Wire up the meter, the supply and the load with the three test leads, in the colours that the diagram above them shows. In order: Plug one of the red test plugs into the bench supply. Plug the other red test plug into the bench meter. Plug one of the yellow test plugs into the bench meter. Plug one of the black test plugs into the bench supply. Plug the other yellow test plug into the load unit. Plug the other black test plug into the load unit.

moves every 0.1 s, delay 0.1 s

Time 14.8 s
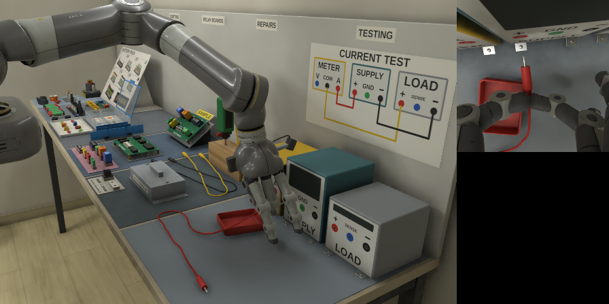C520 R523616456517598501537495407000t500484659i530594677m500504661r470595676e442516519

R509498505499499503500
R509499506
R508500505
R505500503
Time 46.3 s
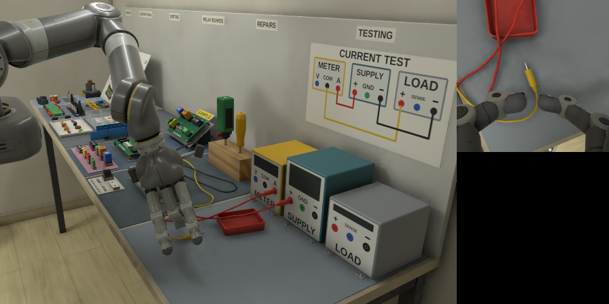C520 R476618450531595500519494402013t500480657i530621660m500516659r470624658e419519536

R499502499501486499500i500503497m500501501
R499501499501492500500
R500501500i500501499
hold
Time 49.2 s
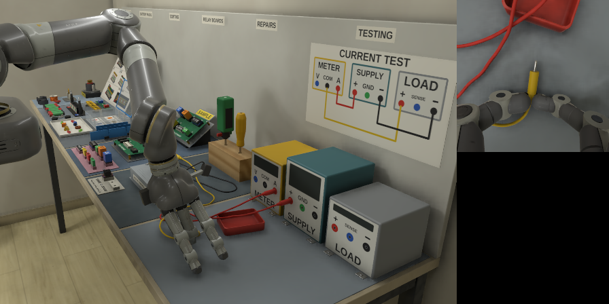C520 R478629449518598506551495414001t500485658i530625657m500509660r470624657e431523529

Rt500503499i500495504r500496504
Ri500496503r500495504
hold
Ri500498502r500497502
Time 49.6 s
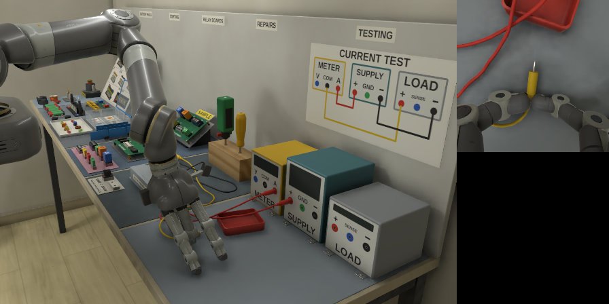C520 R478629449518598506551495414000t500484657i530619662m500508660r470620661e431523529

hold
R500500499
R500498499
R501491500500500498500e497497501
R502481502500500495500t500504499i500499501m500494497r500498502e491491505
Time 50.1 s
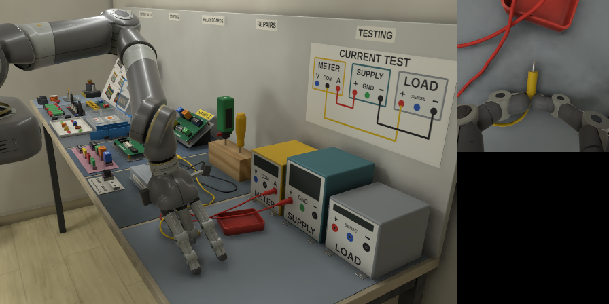C520 R478629448518598505551495414000t500485657i530618663m500508660r470618662e431523529

R506473506500500492500i500496503r500496503e485486508
R511467510500501488500t500504498i500495503m500494496r500494505e477485512
R517467516500500484500t500505498i500495503m500492496r500493505e469491517
R524472523499499482500i500495503m500492495e464503518
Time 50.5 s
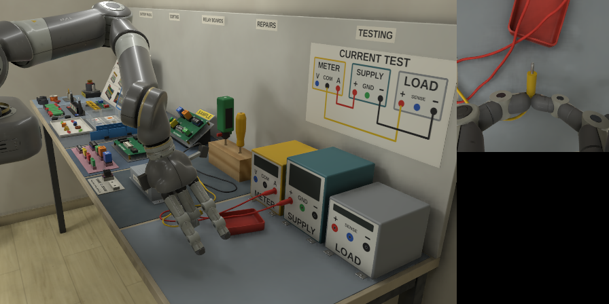C520 R481618451530595505550489414000t500485658i530614666m500507660r470615665e424518533

R531481527499499481500t500506497m500491495
R535492530499499480500m500490494
R537502532498498481500t500507497m500489494
R537511532496498483500t500507496i500501500m500488493
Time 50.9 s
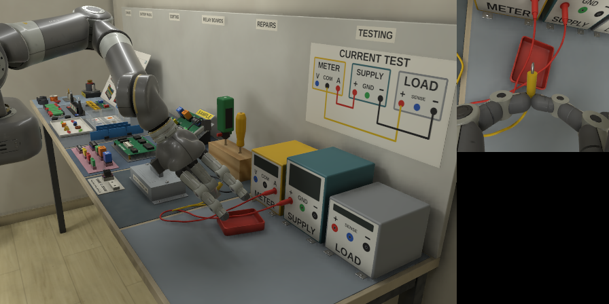C520 R495609462556583504546474415000t500486658i530610668m500507660r470610668e408524541

R534517528495499486500
R529520524495499490500t500508496m500487492
R522518518496500493500t500508495i500499500m500486491
R514514511496501496500
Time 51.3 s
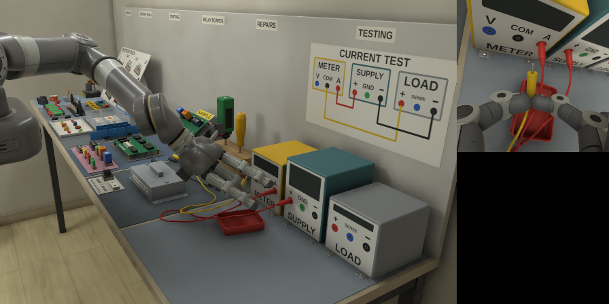C520 R510614475571570501541459418000t500486658i530611668m500507660r470610668e396541545

R508508505t500509495i500498501m500485490r500499501
R503504502t500510494i500498501m500484489r500498501
Ri500495503m500483489r500495503
Rt500509495i500492505m500486491r500494504
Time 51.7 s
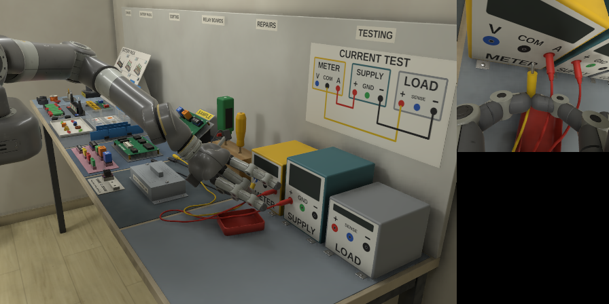C520 R514618478573568498539455420000t500486658i530608669m500507660r470609669e394545544

Ri500492504r500492504
R500501500499501501500i500492504r500494503
R499501500498502504500i500494503r500495502
R498501502497504508500i500496502r500495502
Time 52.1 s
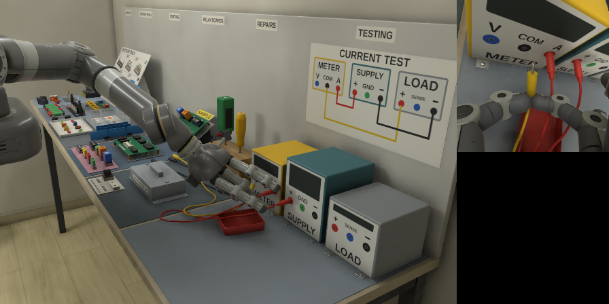C520 R514618478573568497539455420000t500486658i530599674m500507660r470600674e394545545

R498502502496506512500t500510494m500484490
R498502502495507514500
R499501503495507514500t500512493m500481488
R499500503495507514500t500514492m500478485r500499501
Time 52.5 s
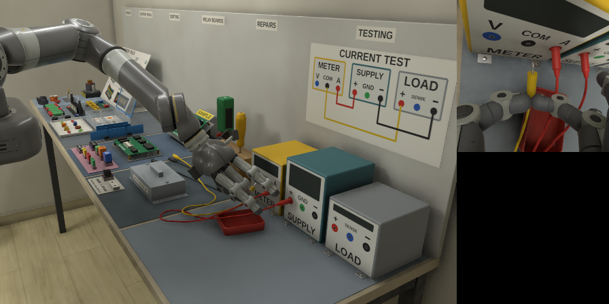C520 R513620478560579487540457419000t500486658i530596676m500507660r470596675e400527544

R501499504495506513500t500515491m500476483e520466488
R503498505495506512500t500516490m500475482e511493495
R502498505495506512500i500501500r500502499
R504496505495506512500t500516489i500502499m500474480
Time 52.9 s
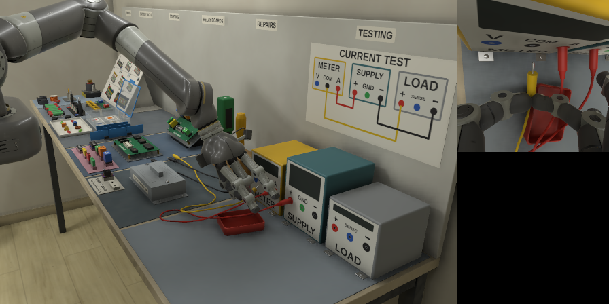C520 R513620480543587477540459418000t500486658i530596676m500507661r470595676e408513540

R506496504496505509500t500517489m500473480
R507497504498503505500t500516489m500474481
R505499503t500516490i500498501m500475482r500498501
R504499503500500501500t500512492i500494503m500479486r500494502
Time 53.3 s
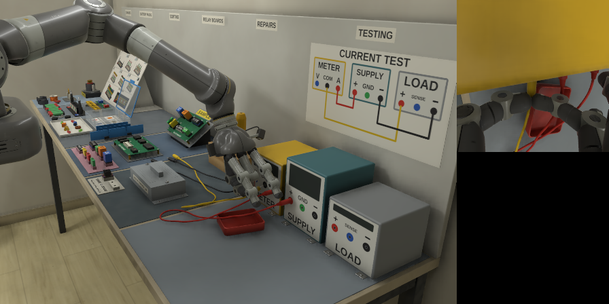C520 R515618482529591469539459418000t500486658i530597675m500507661r470597675e411517539

R503499502t500509494i500494503m500484490
Ri500497501r500497501
Rt500510494i500500499m500483489r500501500
Rt500512493i500502499m500481487
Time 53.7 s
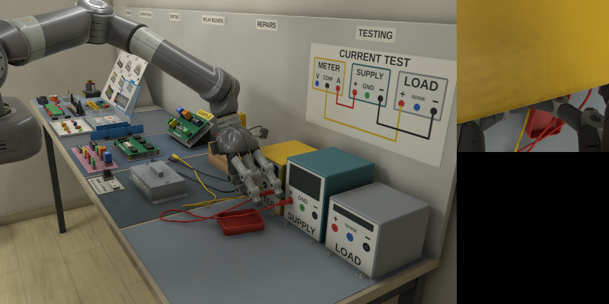C520 R516618483528591469540459418000t500486658i530592677m500507661r470592677e412517539

Rt500514491m500478484r500502499
Rt500515490m500475482
Rt500518487m500472478
R500499500t500519487m500471477
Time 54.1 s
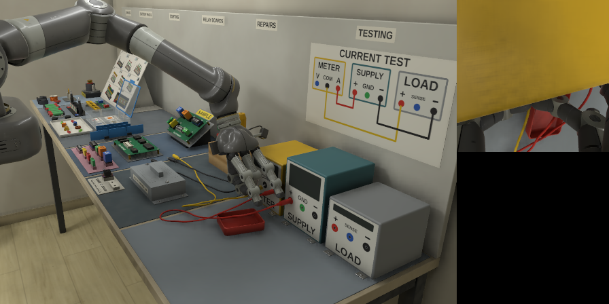C520 R516618483528591469540459418000t500486658i530594676m500507661r470594676e412517539

R500497501
R500495501
R500492501
R501491502
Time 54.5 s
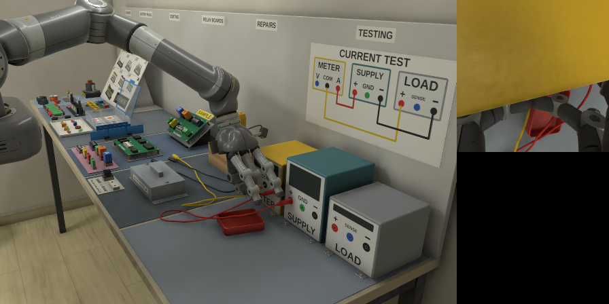C520 R516617483528591469540460418000t500487659i530594676m500507661r470594676e412517539

R502491503
R505493505
R507496506
R509497506t500520486m500470477
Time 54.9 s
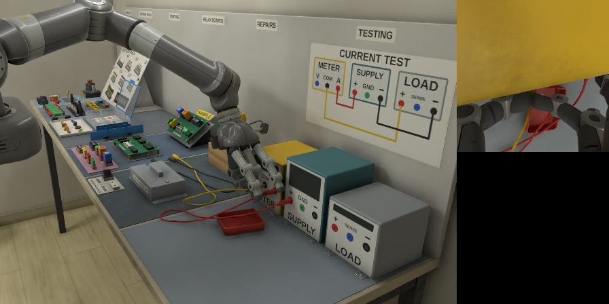C520 R516614483528591469540459418000t500486659i530594676m500507661r470594676e412515539

R511497508
R512498509
R510498507
R510498508
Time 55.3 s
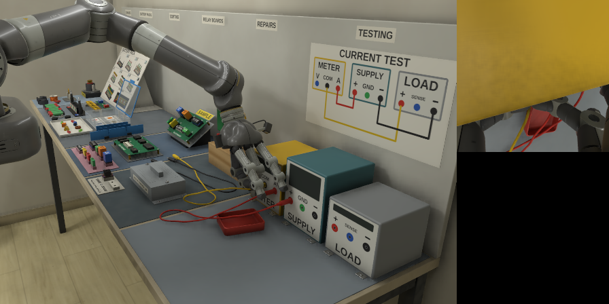C520 R518614484527591468540459418000t500486660i530594676m500507661r470594676e413516538

hold
hold
hold
hold
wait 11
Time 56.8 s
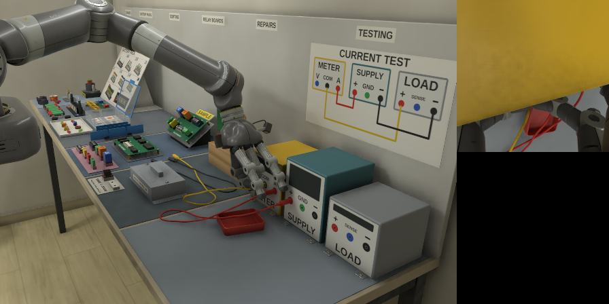C520 R518614484527591468540459418000t500486660i530594676m500507661r470594676e413516538

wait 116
R509498507
R507498506
R504498504
R501499503
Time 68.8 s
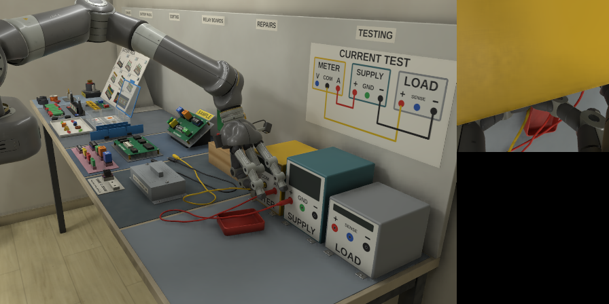C520 R518614484527591468540459418000t500486660i530594676m500507661r470594676e413516538

R500499502
R499499501i500501500r500501500
R499499500t500515489i500508496m500478483r500508496
Rt500504495i500520489m500496493r500517491
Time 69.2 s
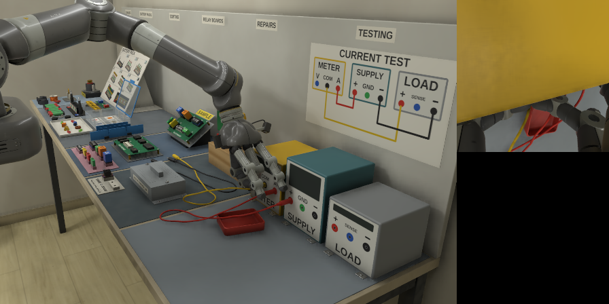C520 R518614484528591469540459418000t500486660i530594676m500507661r470595676e412515538

Rt500496498i500520488m500508498r500522487
Rt500495499i500516489m500510499r500517489
Rt500495499i500514489m500510501r500514489
Rm500505501
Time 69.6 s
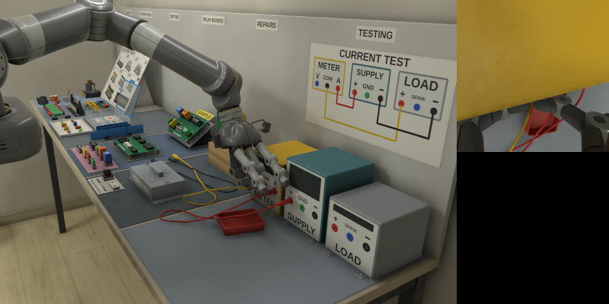C520 R518614484528591469540459418005t500484658i530615664m500512659r470616664e412515538

Rt500499500m500501500
R499499500500499500500
R497496500501497499500
R493492501502495498500t500499500m500501500
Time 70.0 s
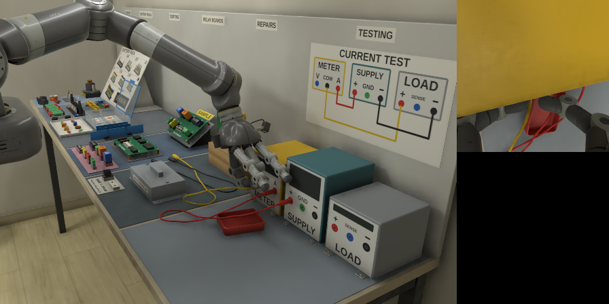C520 R517614484528591469540459418013t500481658i530625657m500517660r470624657e412515538

R487487502504490496500
R481483504506486494500
R479485505506485494500
R480488506506485495500e490456484
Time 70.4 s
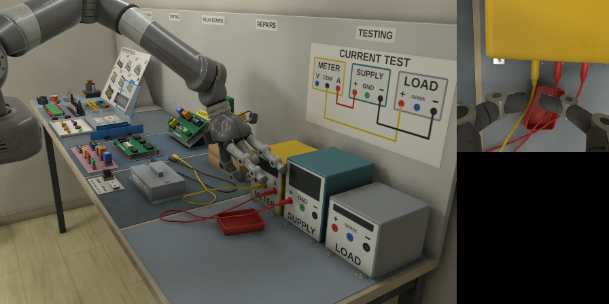C520 R512609485538590480550462422014t500480658i530625657m500518660r470624657e407500536

R481490507506486495500e489470489
R481492508507486495500e488483495
R480493510507485496500
R480493511508484496500
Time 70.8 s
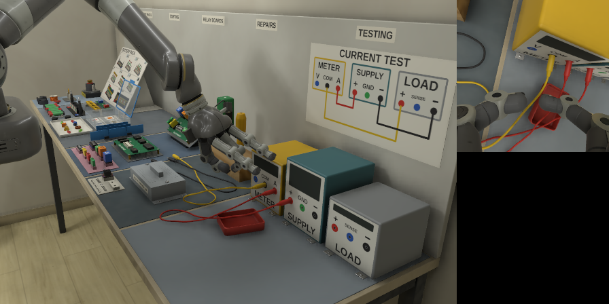C520 R503604489548588498563464431014t500480658i530625657m500518660r470624657e401486532

R478494513509482495500
R474495515511480495500
R471495518512478496500
R469496521512476497500
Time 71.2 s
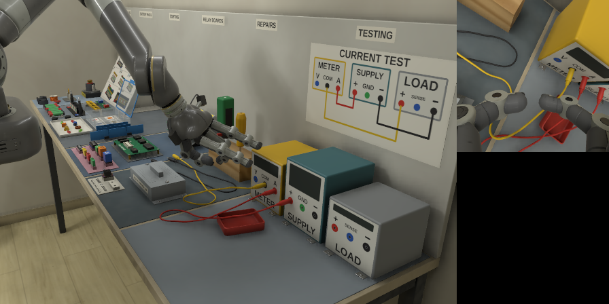C520 R493601496551583523577467446014t500480658i530625657m500518660r470624657e399482530

R467497524511475499500
R466498528510475502500
R464500531507474504500
R464501533504474504500
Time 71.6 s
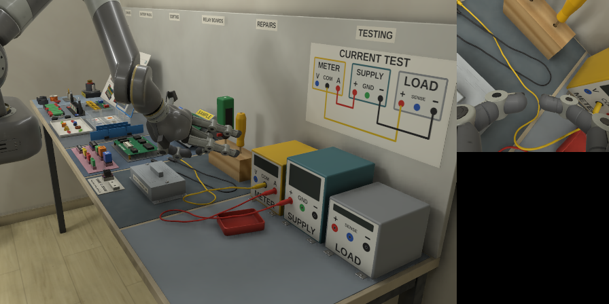C520 R478599507540576552592471472015t500480658i530625657m500518660r470624657e406477524

R464502536502474505500
R465504538500474506500
R469506540499473506500e496501502
R473508542499473505500e497507506
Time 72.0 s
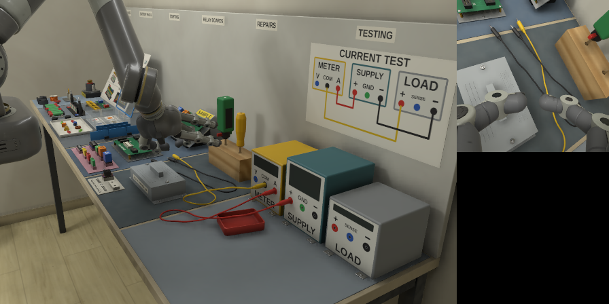C520 R462600523512576564597477509015t500480658i530625657m500518660r470624657e406472521

R478511545499473505500e501511508
R485513546499473505500e505516510
R496514546498474504500e510522512
R507515545497474503500e516528512
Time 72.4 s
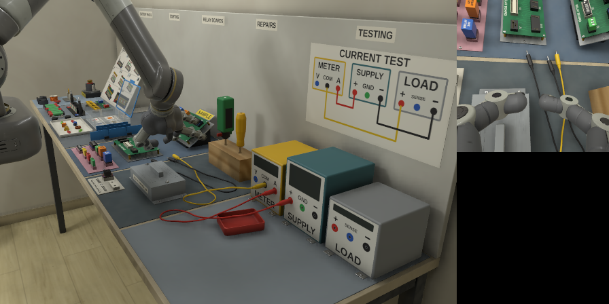C520 R452605543481576562586484548015t500480658i530625657m500518660r470624657e405477525

R515515540497476503500e521532511
R520514531498480503500e525532507
R519510521499485502500e524527502
R514506513501490502500
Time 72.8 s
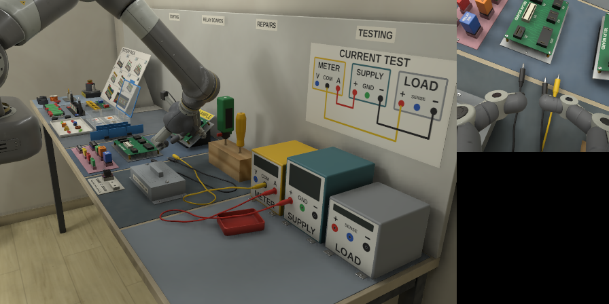C520 R457611560456577546564491576015t500480658i530625657m500518660r470624657e414491529

R508503507501495502500
R503501502501498501500
R500500500
hold
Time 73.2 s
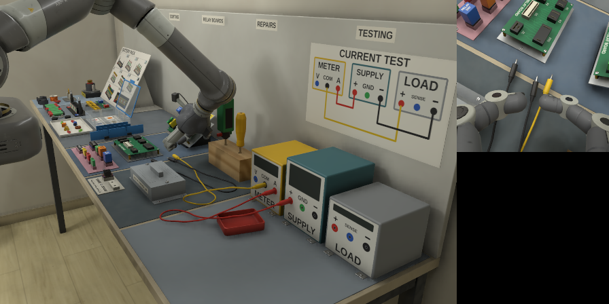C520 R460613563449576541555492583015t500480658i530625657m500518660r470624657e421497528

hold
R500501500499502497500
R500503500497504495500
R498506501494505492500
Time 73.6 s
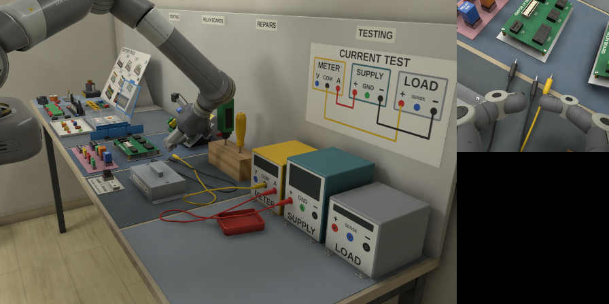C520 R461613563451577542556491582015t500480658i530625657m500518660r470624657e419496529

R498508502491507489500
R499508502490508487500
R499508502490508487500e455505518
R499509502489509487500e453508517
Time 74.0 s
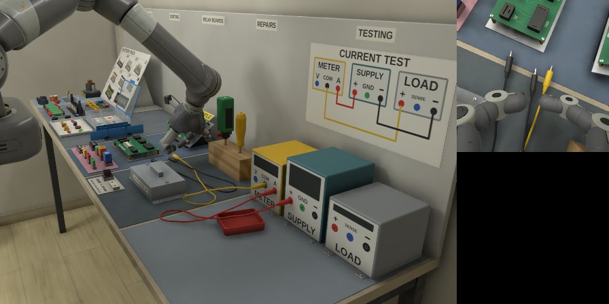C520 R460617564467587536563492577015t500480658i530625657m500518660r470624657e406495534

R498510503489509488500e456510514
R498510502490507489500e459514512
R499511502491506490500
R499511502494504493500
